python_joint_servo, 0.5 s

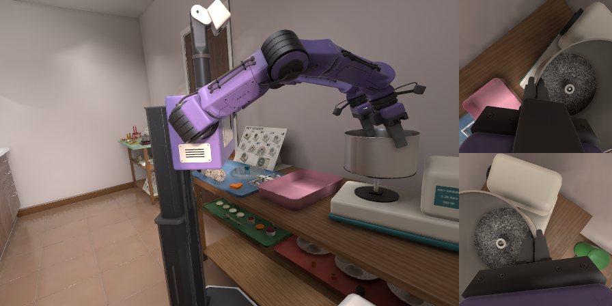R joints 122 14 51 68 96 72 24, 675 -105 305, 37 -1 -93, 0 -100 1, 7. L joints 125 12 44 68 -38 -68 57, 678 111 303, 37 -1 -93, -3 -100 0, 7. Torso joints 800. Base. Camera 287 -868 463, -17 96 -22, 98 16 -7
right.servo_j([2.135, 0.239, 0.882, 1.193, 1.669, 1.256, 0.423])
right.gripper.move(0.007)
left.servo_j([2.183, 0.204, 0.769, 1.182, -0.660, -1.181, 1.000])
left.gripper.move(0.007)
torso.move(0.800)
base.move(0.000, 0.000, 0.000)

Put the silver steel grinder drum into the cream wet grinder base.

right.servo_j([2.045, 0.246, 0.856, 1.243, 1.620, 1.136, 0.545])
right.gripper.move(0.000)
left.servo_j([2.114, 0.191, 0.708, 1.235, -0.749, -1.029, 1.018])
left.gripper.move(0.000)
torso.move(0.801)
